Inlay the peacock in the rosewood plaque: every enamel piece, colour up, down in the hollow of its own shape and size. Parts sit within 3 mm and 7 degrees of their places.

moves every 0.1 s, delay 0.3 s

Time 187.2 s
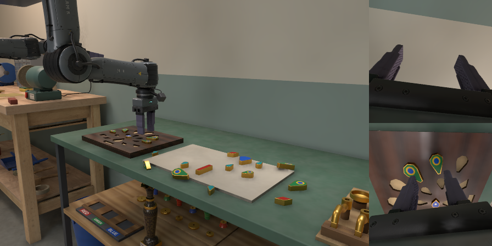C512 R467568510500600500442500419047e425503438 L399497593569517570429496571094e307488482

R544500462500536499500
R544499462499537499500
R544499462499536500500
R544500462500536500500
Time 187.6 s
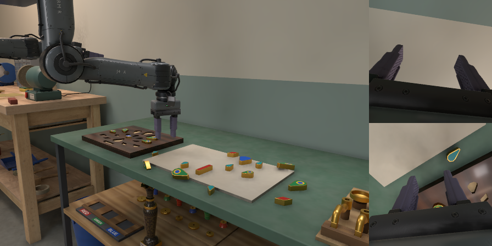C512 R487568492500600500407500463047e422503437 L399497593569517570429496571094e307488482

R544500462500536499500
R544499461500537499500
R544499460500537499500
R543500461499536500500
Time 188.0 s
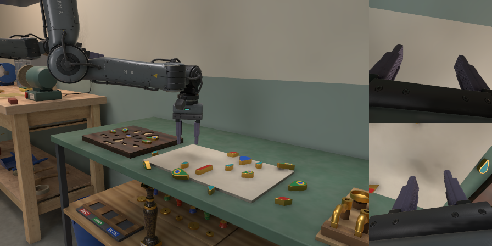C512 R506568474499600500402499519047e425503439 L399497593569517570429496571094e307488482

R543501460499536500500
R543501461500535499500
R539503462500533499500
R535504466499531500500
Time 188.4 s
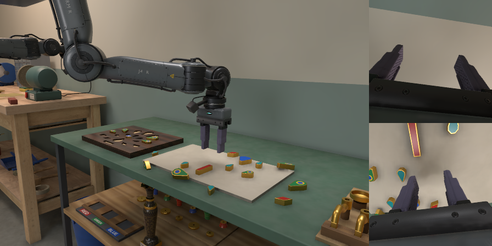C512 R525568456499600500428499569047e437502440 L399497593569517570429496571094e307488482

R528505473499525500500
R521504480500517499500
R511504489500510499500
R505503495
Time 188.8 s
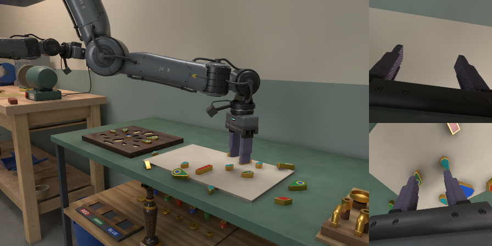C512 R542569439499600500471500596047e452498438 L399497593569517570429496571094e307488482

R502502499500501500500
hold
hold
hold
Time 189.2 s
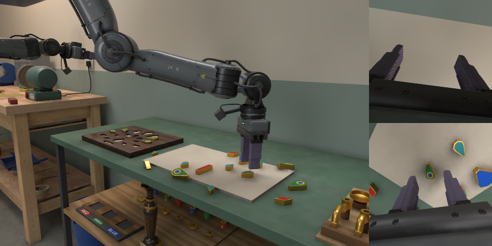C512 R546571435500600500483500599047e458496436 L399497593569517570429496571094e307488482

R499504500499500500485
R499508499
R499512499
R500513500
R500510500
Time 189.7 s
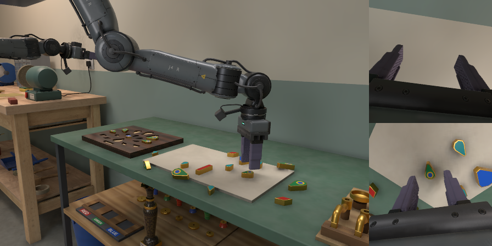C512 R546572435500600500484500599047e458495436 L399497593569517570429496571094e307488482

R500506500
R500503500
hold
hold
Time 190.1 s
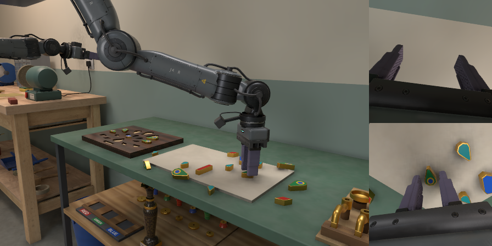C512 R546577434500600499484501599032e460495436 L399497593569517570429496571094e307488482

R500500500500500500468
hold
hold
hold
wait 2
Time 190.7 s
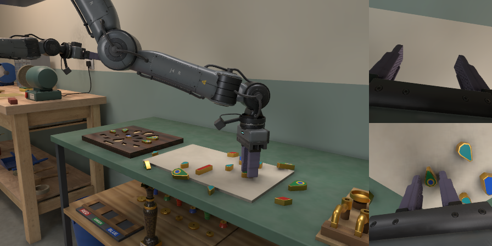C512 R546577434500600499484501599032e460495436 L399497593569517570429496571094e307488482

R500499500
R500494500
R499487500
R496483503500501500500
R490482507500504500500
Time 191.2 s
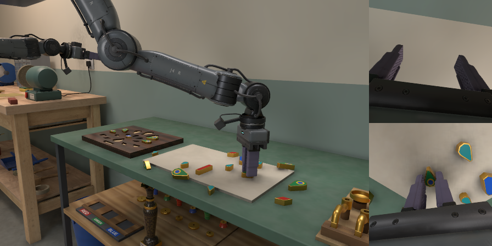C512 R546577434500600499484501599021e460495436 L399497593569517570429496571094e307488482

R478485515500508500500
R465490523500512500500
R456495530500515501500
R453499532500516501500
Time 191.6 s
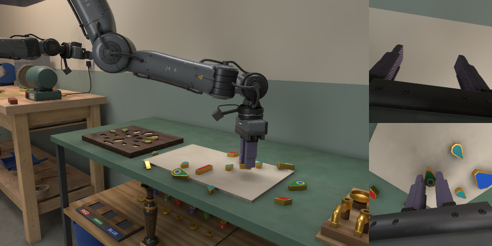C512 R543569437501600499488501599021e452498438 L399497593569517570429496571094e307488482

R453500533500516500500
R453501532501517500500
R453501532501517500500
R453500533500516500500
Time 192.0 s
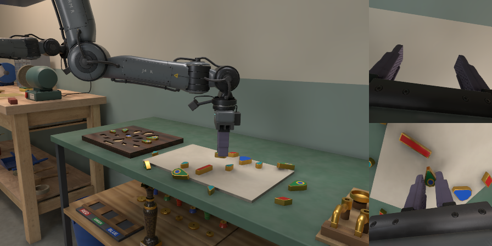C512 R526567449500600499508501600021e437502440 L399497593569517570429496571094e307488482

R453500533500516501500
R452501532500517501500
R452501532500516500500
R453500532500516500500
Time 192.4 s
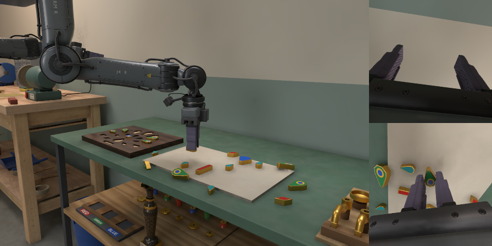C512 R505567464501600500533500594021e419503437 L399497593569517570429496571094e307488482

R453501533501517500500
R454502533501516500500
R455503531500515501500
R460503527500514501500
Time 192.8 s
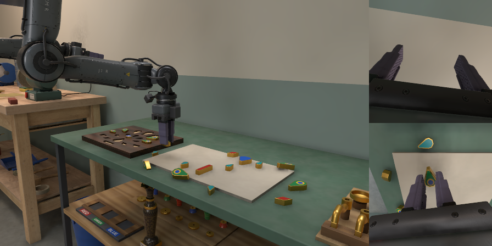C512 R484568478501600499556500583021e411502430 L399497593569517570429496571094e307488482

R469503521500511500500
R477503516500508500500
R487503510500505500500
R494502505
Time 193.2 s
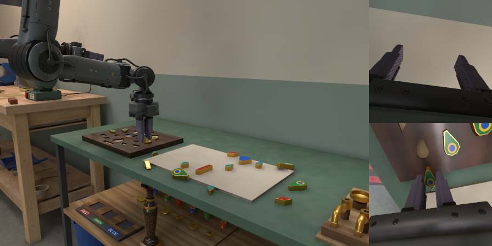C512 R465569492500600500574500567021e412501425 L399497593569517570429496571094e307488482

hold
hold
hold
hold
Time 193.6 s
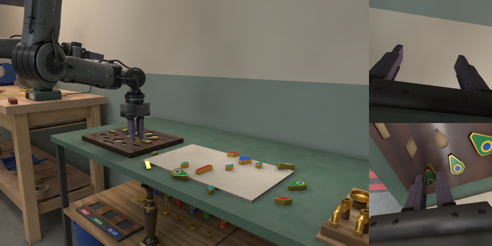C512 R458570497501600499580500560021e413501426 L399497593569517570429496571094e307488482

R500502500500500501500
R501506500
R501508501
R500508500
R500507500
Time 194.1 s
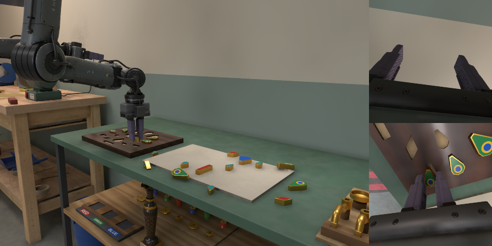C512 R458571497500600499580500560021e412501427 L399497593569517570429496571094e307488482

R500507500500501500500
R500505500
R500504500
hold
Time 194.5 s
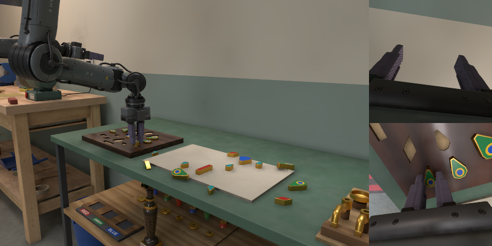C512 R458574497500600499580501560021e409501430 L399497593569517570429496571094e307488482

hold
R500501500500500500510
R500501500500500500507
hold
